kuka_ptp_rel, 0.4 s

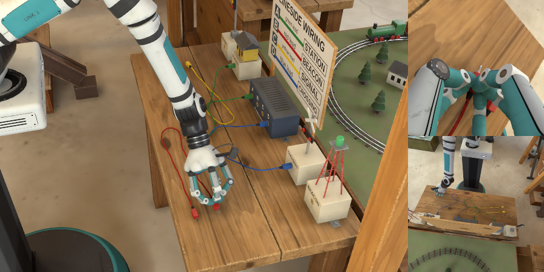R joints 18 50 108 94 -34 71, 547 -299 38, 9 -61 -79, -98 10 -20, 9, tips 0 -13 139, 5 -2 136, 7 8 139, -3 14 140, -11 -10 140. Torso joints 753. Base. Camera 293 -1124 997, 20 73 -65, 96 -27 0

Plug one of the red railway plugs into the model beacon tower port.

PTP_REL {A1 0.03, A2 -3.25, A3 1.16, A4 3.42, A5 -0.21, A6 -4.17}
GRIP(0.0)
SET_thumb({thumb_x 0.0, thumb_y 1.7, thumb_z -1.1})
SET_index({index_x -2.1, index_y 0.4, index_z -2.1})
SET_middle({middle_x -2.1, middle_y -2.0, middle_z -2.9})
SET_ring({ring_x 1.7, ring_y -1.8, ring_z -2.4})
SET_little({little_x 2.2, little_y 1.2, little_z -2.1})
